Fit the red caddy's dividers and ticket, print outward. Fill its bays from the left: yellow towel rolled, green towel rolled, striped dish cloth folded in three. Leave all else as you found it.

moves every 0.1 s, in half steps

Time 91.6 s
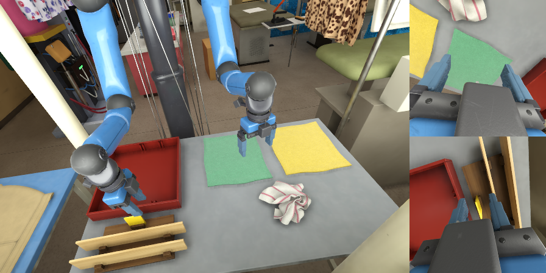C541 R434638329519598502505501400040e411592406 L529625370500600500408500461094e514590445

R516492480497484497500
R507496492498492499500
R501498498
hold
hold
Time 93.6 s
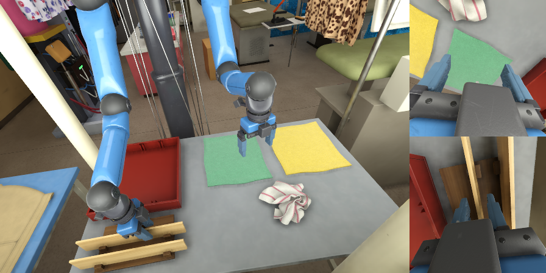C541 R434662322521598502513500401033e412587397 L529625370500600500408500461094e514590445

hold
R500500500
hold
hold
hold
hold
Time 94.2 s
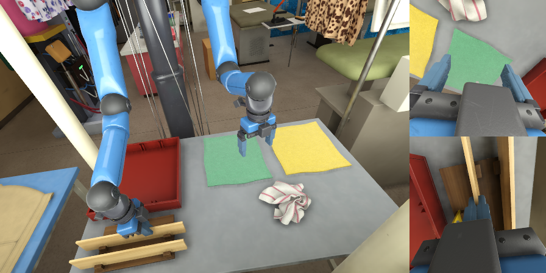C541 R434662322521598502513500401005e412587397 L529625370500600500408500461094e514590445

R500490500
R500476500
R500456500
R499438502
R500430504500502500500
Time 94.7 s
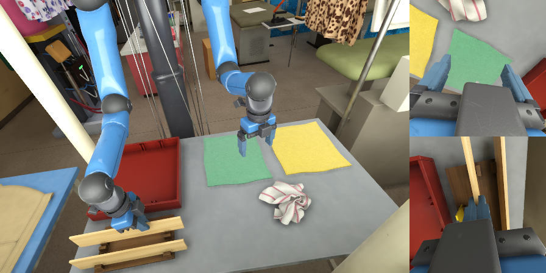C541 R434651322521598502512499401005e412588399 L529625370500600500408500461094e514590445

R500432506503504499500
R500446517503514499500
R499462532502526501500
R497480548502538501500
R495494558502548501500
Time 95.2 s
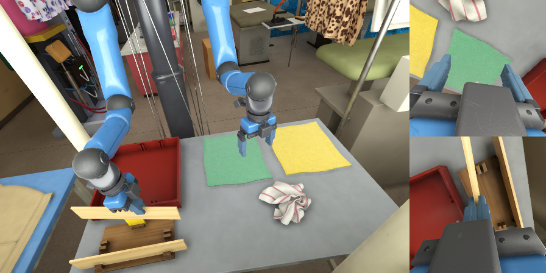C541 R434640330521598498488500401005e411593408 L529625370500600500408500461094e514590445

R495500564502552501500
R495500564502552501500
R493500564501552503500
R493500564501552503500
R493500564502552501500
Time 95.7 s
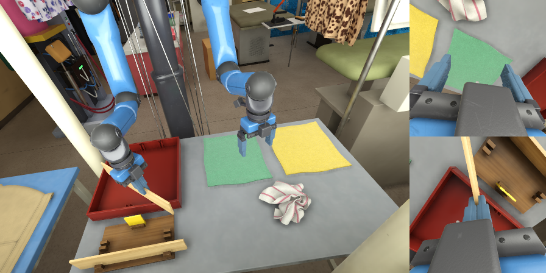C541 R432640348516598489441501419005e408600429 L529625370500600500408500461094e514590445

R493500564502552501500
R492500565502554501500
R494500566502554501500
R492500565502552501500
R492500565502552501500
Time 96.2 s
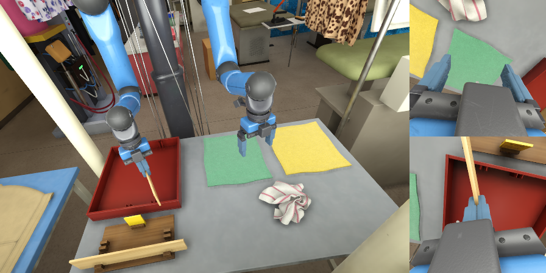C541 R430640366508598484409501459005e405602448 L529625370500600500408500461094e514590445

R493500564502550501500
R493500557502546501500
R494500543502534501500
R496500526500522500500
R499500513500510500500
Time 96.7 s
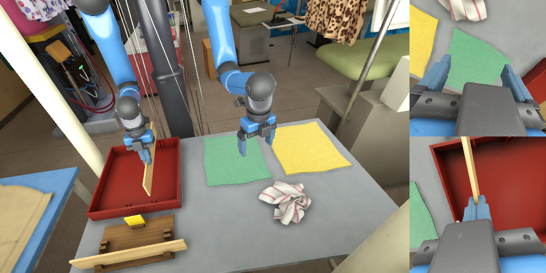C541 R429640378502598482400500490005e400600461 L529625370500600500408500461094e514590445

hold
hold
R500506500502500501500
R500514500
R500526500502500501500
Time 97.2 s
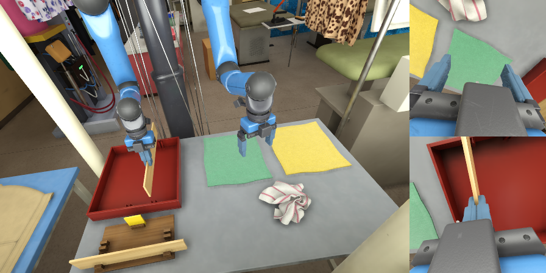C541 R429643377502599483400500491005e400600461 L529625370500600500408500461094e514590445

R501536498504500500500
R501540498504500500500
R500536496504500501500
R500524494
R501512492500500500500
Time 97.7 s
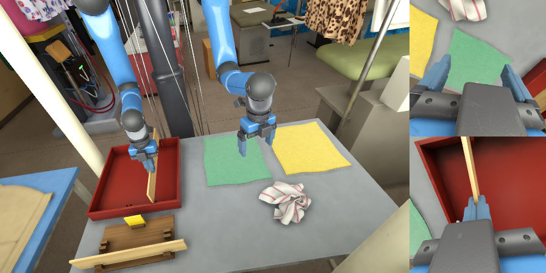C541 R429652376501599486400500491005e401601459 L529625370500600500408500461094e514590445

R500508496496500499500
R500508496494500500500
R500510496494500500500
R501512496494500500500
R501514498494500500500
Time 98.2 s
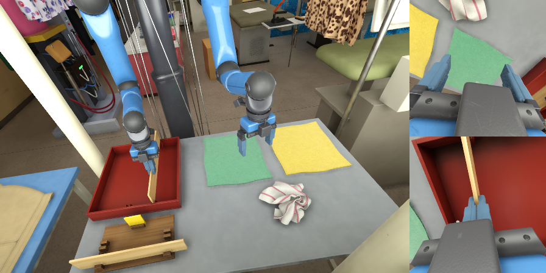C541 R429655377501598483400500491005e400600461 L529625370500600500408500461094e513590445

R501518498494500500500
R501524498
R501526498
R498526499498500499500
R498524499
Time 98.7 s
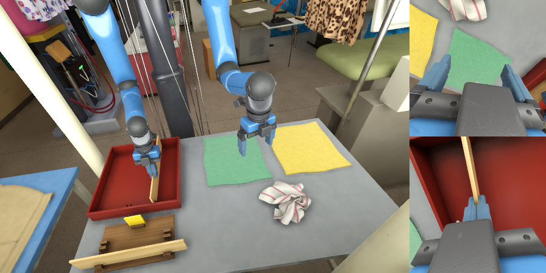C541 R429662377502598480400500491005e399600463 L529625370500600500408500461094e514590445

R500516500
R501508498
hold
hold
hold
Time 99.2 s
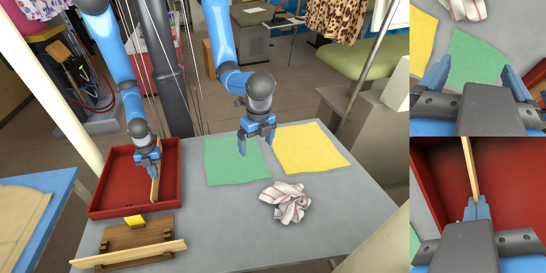C541 R429663377502598479400500491005e399600463 L529625370500600500408500461094e514590445

R501500498
hold
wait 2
R500500500500500500500
hold
hold
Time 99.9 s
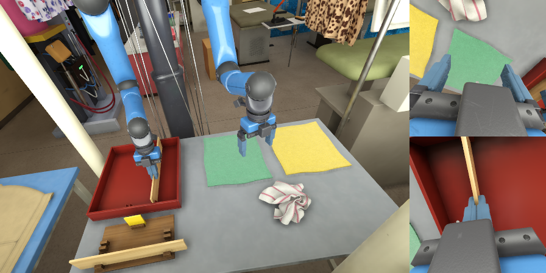C541 R429663377502598479400500491005e399600464 L529625370500600500408500461094e514590445

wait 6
R500500500500500500529
hold
hold
hold
hold
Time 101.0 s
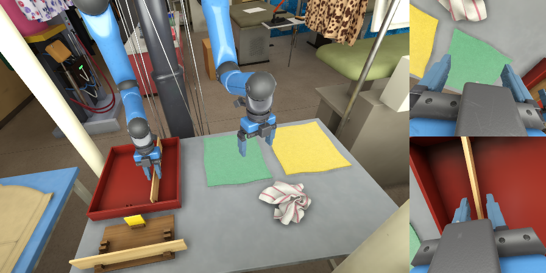C541 R429663377502598479400500491034e399600464 L529625370500600500408500461094e514590445

hold
R500482500
R500450500
R500432494502494501500
R502436479502484501500
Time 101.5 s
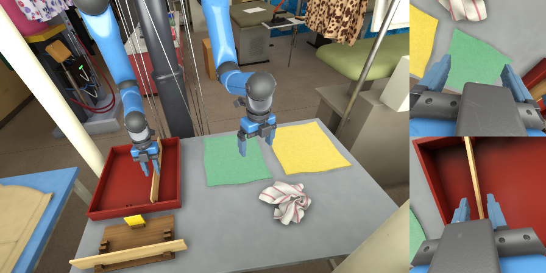C541 R429654377502598479401500489034e399600463 L529625370500600500408500461094e514590445

R505450459500472500500
R508470441500460500500
R508484428502452501503
R508490424502448501500
R509490422500446500500
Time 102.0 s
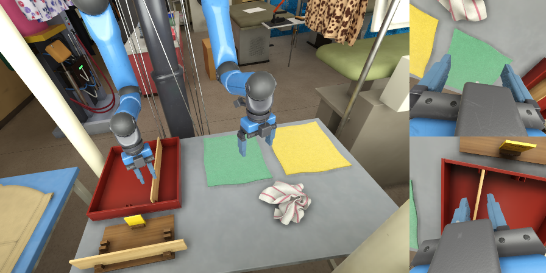C541 R431646360510598483412500452034e405602447 L529625370500600500408500461094e514590445

R508488424498446499500
R510488424498446499500
R510488424500446500500
R508488424500446500500
R506488423500446500500
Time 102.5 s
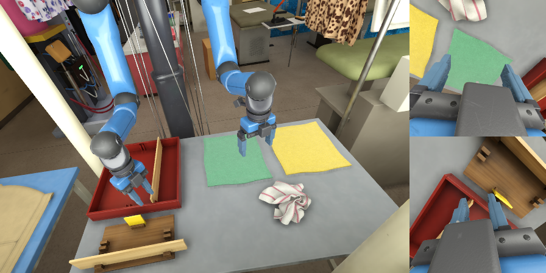C541 R433643339518598490448500415037e409598422 L529625370500600500408500461094e513590445

R507488426500446500500
R507488426500446500503
R507488426498448499500
R506488427498450499500
R506490440498456499500
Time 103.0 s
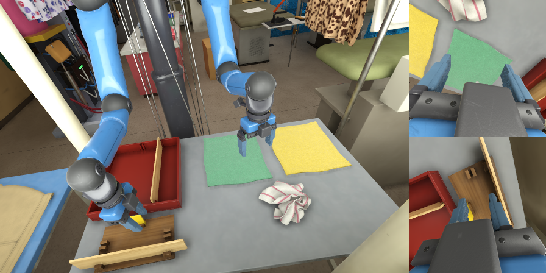C541 R435640318521598500496501400040e412587397 L529625370500600500408500461094e513590445

R503492458498470499500
R502494477499484502500
R501496492499494502500
hold
hold
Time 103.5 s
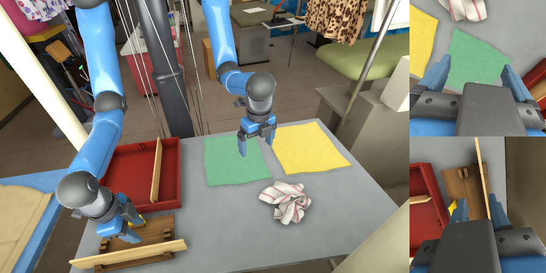C541 R436639312520598503512501401040e413581389 L529625370500600500408500461094e514590445

hold
hold
B502497502
B504494504
B504494504
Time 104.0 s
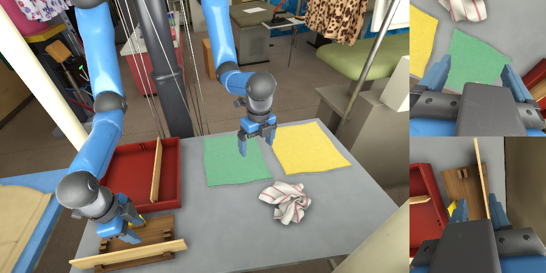C541 R436639311520598503512500401040e413581388 L529625369500600500408500461094e513590444

hold
hold
hold
hold
hold
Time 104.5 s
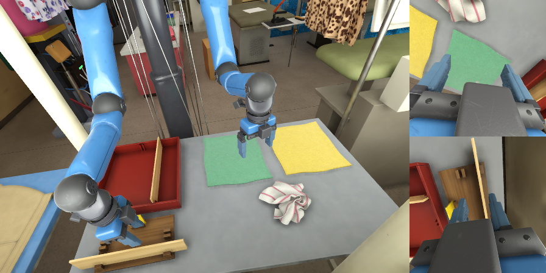C541 R436639310520598503512501401040e413581387 L528625369500600500408500461094e513590443

hold
hold
R499512497
R500522496500500500495
R500538494
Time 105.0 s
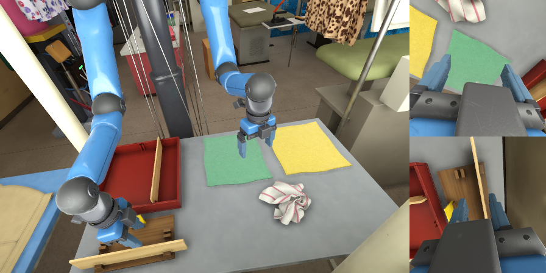C541 R436642309520598503512501401040e413580387 L528625368500600500408500461094e513590443

R501554492498498499494
R500556494
R498550493
R499544497
R500538500
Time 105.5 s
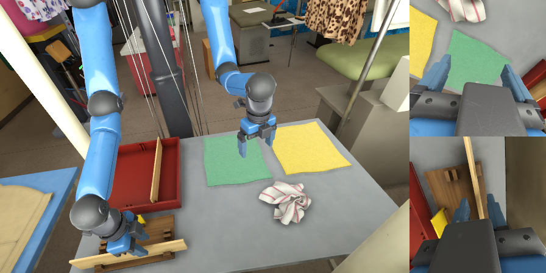C541 R436656308521598503513500401034e413576382 L528625369500600500408500461094e513590443

R500536500
R500532500
R500518500
hold
R500500500
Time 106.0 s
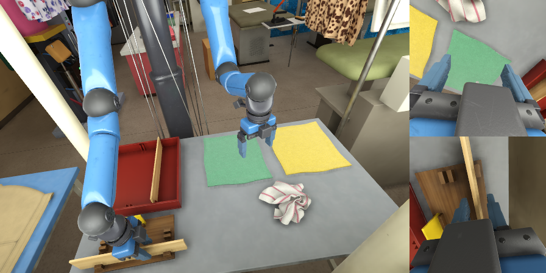C541 R436662307520598503513500401034e414572378 L528625369500600500408500461094e513590443

R499500502500500500466
hold
hold
hold
hold
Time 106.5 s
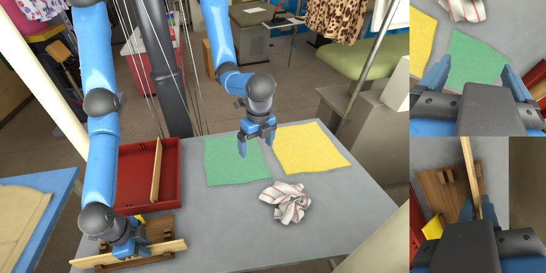C541 R436662308520598503513500401011e414573378 L528625369500600500408500461094e513590443

hold
R500500500
hold
hold
hold
R500490500
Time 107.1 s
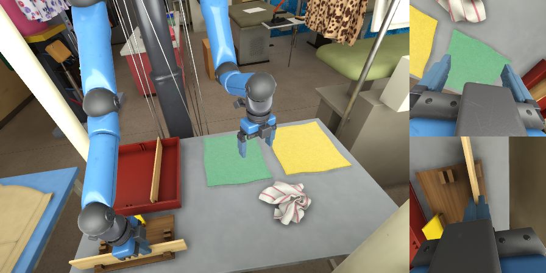C541 R436662308520598503513500401005e414572378 L528625369500600500408500461094e513590443

R500476500
R500456500
R501438503
R500430504500502500500
R499432508500506500500
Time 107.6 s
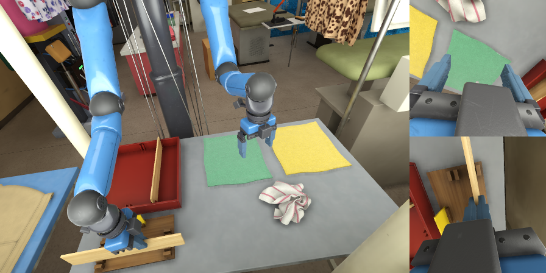C541 R436650308521598502512499401005e413579385 L528625369500600500408500461094e513590443

R491444522503514499500
R483462538503524499500
R475480555502538501500
R467492569502548501500
R464498578502552501500
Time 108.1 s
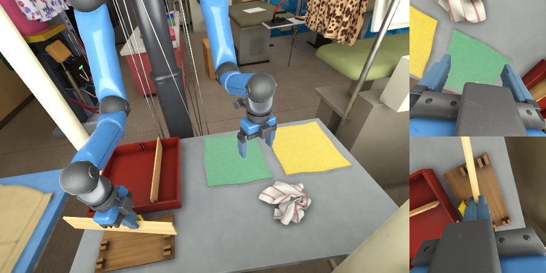C541 R431640319521598497484500401005e409590401 L528625368500600500408500461094e513590443

R465502581502554501500
R465502579502554501500
R464502578502554501500
R464502576501552503500
R464502576503552503500
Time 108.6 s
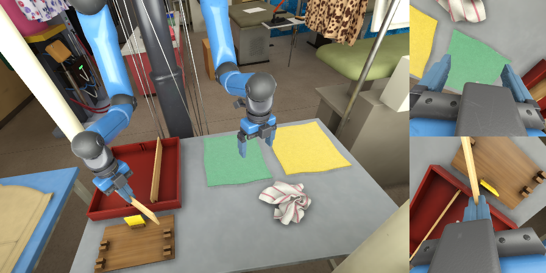C541 R421640341516598488437500422005e406600426 L528625369500600500408500461094e513590443

R464500578504554501500
R463500580502554501500
R463502580502552501500
R464502578502552501500
R465500574502550501500
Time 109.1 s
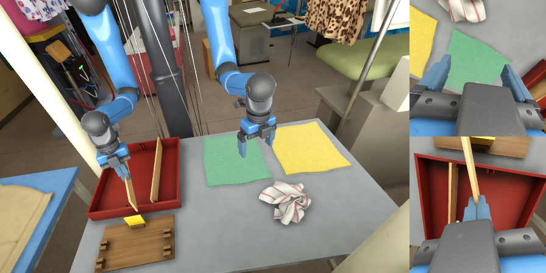C541 R411641363508598483407501463005e404601451 L528625369500600500408500461094e513590443

R467500569501546503500
R475500553501536503500
R483500532502522501500
R492500514502510501500
R499500504
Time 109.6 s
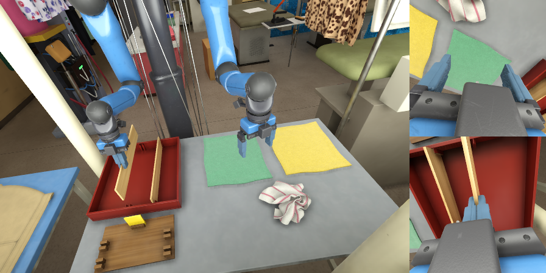C541 R405640375502598483400500491005e404600463 L528625369500600500408500461094e513590443

hold
hold
R500506500
R500514500
R500526500503500499500
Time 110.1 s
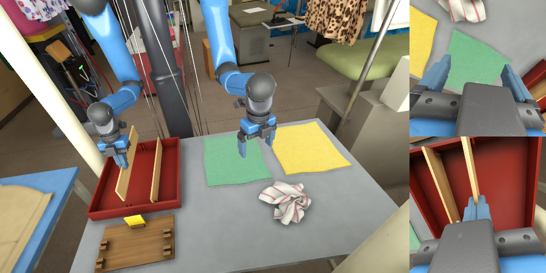C541 R405642375501599483400500491005e404600464 L528625369500600500408500461094e513590443

R500536500504500500500
R500538496
R500536494502498501500
R500524494
R501514492
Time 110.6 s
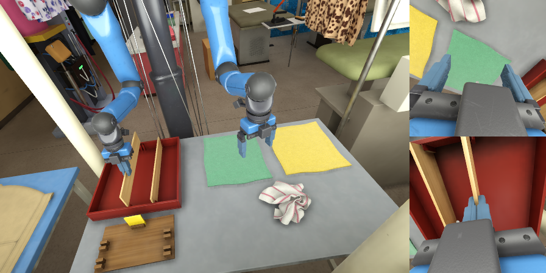C541 R405651375502599485400500490005e404600463 L528625369500600500408500461094e513590443

R500514489498500499500
R500516489498500499500
R502518490498500499500
R502522490496500499500
R500524489496500499500
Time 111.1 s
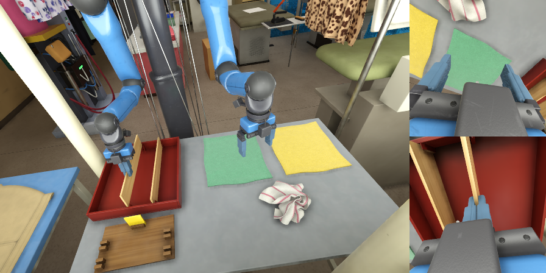C541 R405653375502598480400500490005e405599466 L528625369500600500408500461094e513590443

R500526489498500499500
R501532492
R501536492
R501544492
R500552494
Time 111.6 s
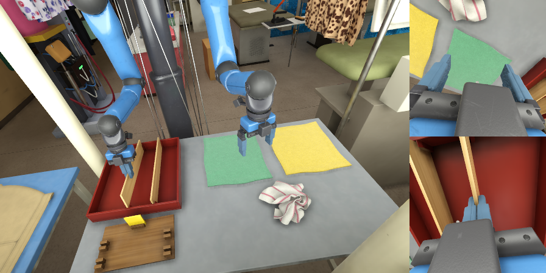C541 R405656375502598478400500490005e405599467 L529625370500600499408500461094e513590443

R500556494
R498506489502500501500
hold
hold
R499508491500500500500
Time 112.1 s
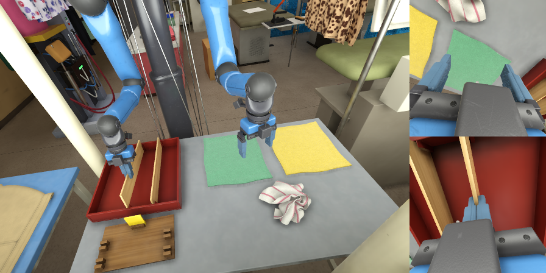C541 R405656375502598479400500490005e405599467 L528625369500600500408500461094e513590443

hold
R499508491
R498506493
R500504496
hold
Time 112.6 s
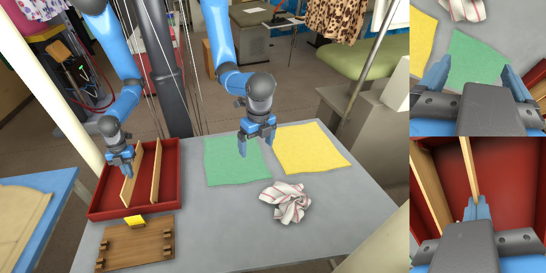C541 R405656375502598479400500490005e405599467 L528625369500600500408500461094e513590443

R499502497
R499500497
hold
R498498499
R498496499502500501500
R500494500506500500500
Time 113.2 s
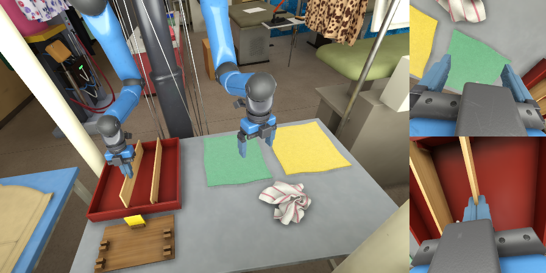C541 R405656375502598480400500491005e405599467 L528625369500600500408500461094e513590443

R500490500508500501500
R499490502508500501500
R499490502508500501500
R500492500508500501500
R502494501506500500500
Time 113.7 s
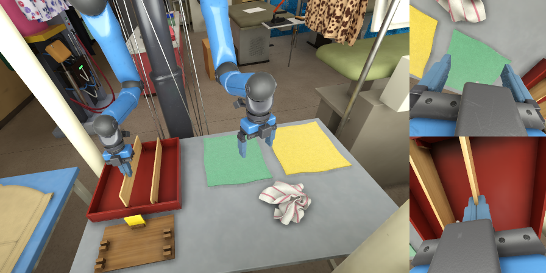C541 R405653375501599487400500491005e404600463 L528625369500600500408500461094e513590443

R500502500506500500500
R500508500506500500500
R500510500506500500500
R500510500
R499510502504500501500
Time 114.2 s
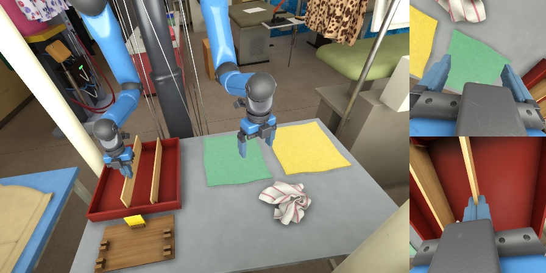C541 R405655375501600491400500491005e404600460 L528625369500600500408500461094e513590443

R499510502504500501500
R499510502
R499512502
R499512502
R500510500
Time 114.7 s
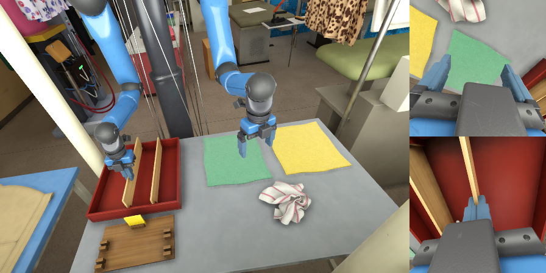C541 R405659375501600492400500490005e404600459 L528625369500600500408500461094e513590443

R500510500
R500510500
R500510500
R500510500
R500510500
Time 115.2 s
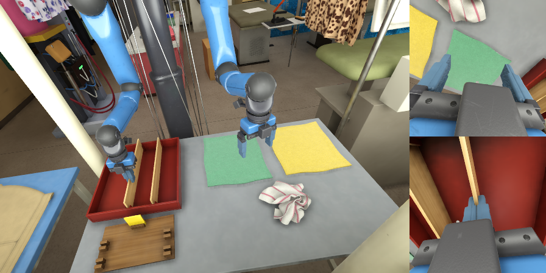C541 R405662375501600493400500491005e404600459 L528625369500600500408500461094e513590443

R500510500
R500510500
R500510500
R500510500
R500514500
